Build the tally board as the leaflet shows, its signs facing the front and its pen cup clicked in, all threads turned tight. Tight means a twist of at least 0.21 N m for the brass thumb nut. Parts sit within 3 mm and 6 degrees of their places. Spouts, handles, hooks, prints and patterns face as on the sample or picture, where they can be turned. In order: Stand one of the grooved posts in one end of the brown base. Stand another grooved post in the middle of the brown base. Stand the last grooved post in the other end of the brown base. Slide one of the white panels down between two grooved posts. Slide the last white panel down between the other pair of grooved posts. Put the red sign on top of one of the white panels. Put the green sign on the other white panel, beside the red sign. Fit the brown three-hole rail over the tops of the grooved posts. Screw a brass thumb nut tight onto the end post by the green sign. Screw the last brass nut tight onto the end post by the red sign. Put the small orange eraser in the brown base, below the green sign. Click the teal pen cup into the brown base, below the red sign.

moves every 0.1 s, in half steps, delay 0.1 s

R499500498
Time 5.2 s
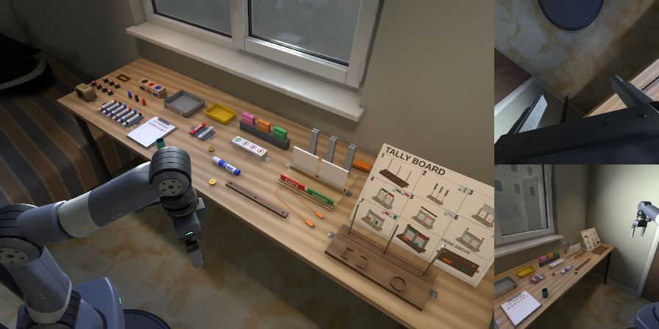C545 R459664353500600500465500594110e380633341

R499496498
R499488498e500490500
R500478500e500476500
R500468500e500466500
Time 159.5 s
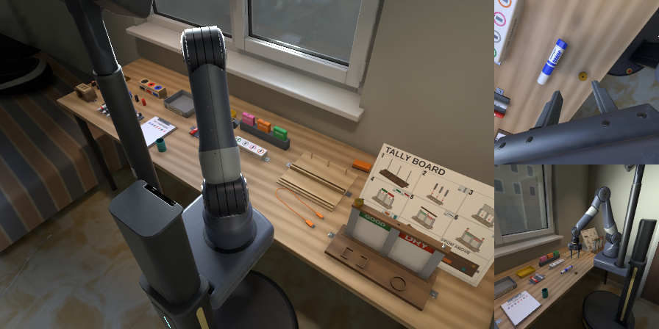C545 R458715479500600500524500403051e468587431

R479556489500440500500
R495560497500444500500
R502538499498464501500
R502512499
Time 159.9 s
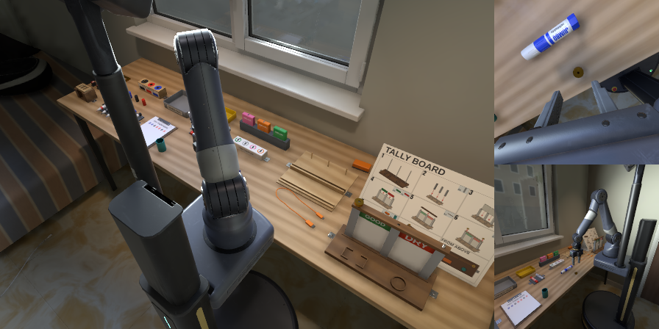C545 R453725477500600500560500420051e463592440

hold
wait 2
R502498499
R503498498
hold
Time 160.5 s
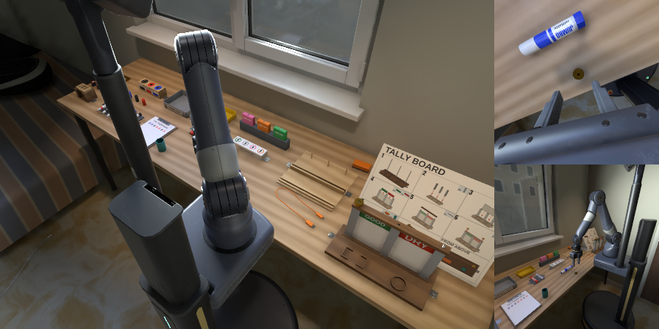C545 R453729477500600500568500426051e463593442

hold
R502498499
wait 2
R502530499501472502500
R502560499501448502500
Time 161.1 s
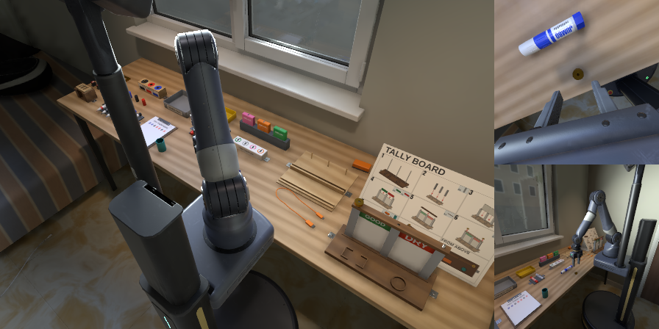C545 R453729477499600500570500428051e463593442

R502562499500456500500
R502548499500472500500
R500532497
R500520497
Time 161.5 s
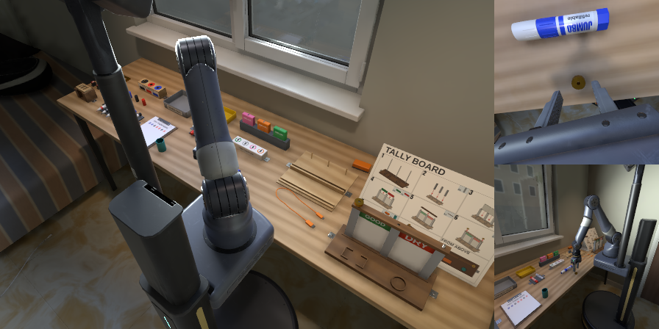C545 R453741477499600499587500451051e461601452

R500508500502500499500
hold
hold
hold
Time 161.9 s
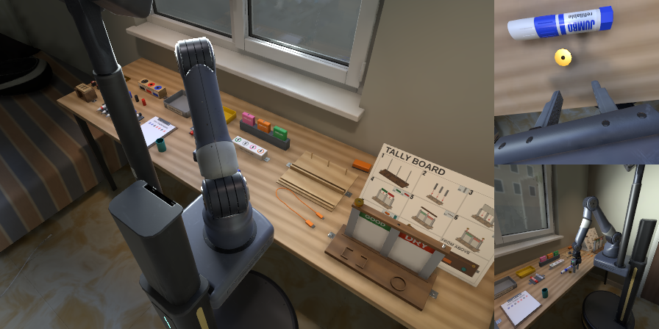C545 R453743477500600500587500451051e460603454

R505494506
R510486520
R518478539500502500500
R522476551
